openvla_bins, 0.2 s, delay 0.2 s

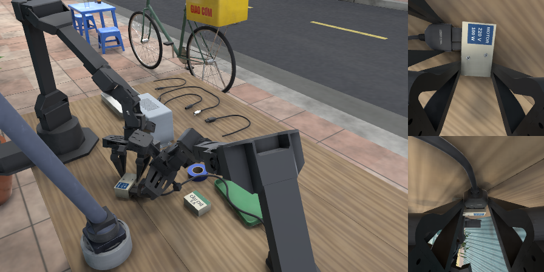R -156 134 811, -63 52 57, -26 55 -79, 33. L -196 109 857, -5 97 25, -96 -11 25, 40. Camera 577, -1 -84 -54

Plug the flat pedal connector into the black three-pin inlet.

127 128 128 128 127 130 111 128 128 128 128 129 128 136
